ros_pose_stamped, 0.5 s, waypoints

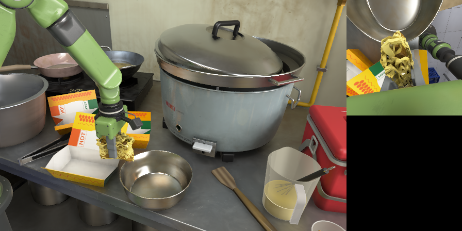R 340 91 107, 0 -1 -100, -59 -81 1, 22. Camera 240 -570 605, 34 81 -49, 93 -37 2
pose: {position: {x: 0.3396, y: 0.0910, z: 0.1074}, orientation: {x: 0.951, y: -0.308, z: 0.002, w: 0.004}}
gripper: {position: 0.0221}

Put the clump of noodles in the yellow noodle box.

pose: {position: {x: 0.2504, y: 0.1592, z: 0.0877}, orientation: {x: 0.953, y: -0.302, z: -0.001, w: 0.003}}
gripper: {position: 0.0216}
